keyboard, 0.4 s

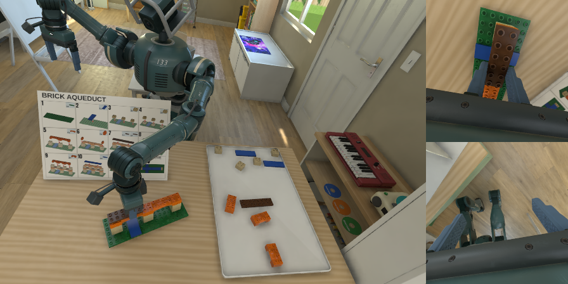R -490 452 856, 0 100 0, -90 0 43, 110. L -137 641 377, -1 100 1, -49 -1 87, 31. Base. Camera 1526, 11 66 74, 99 -17 0

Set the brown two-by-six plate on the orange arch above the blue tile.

L> d1 f11 w1 x31
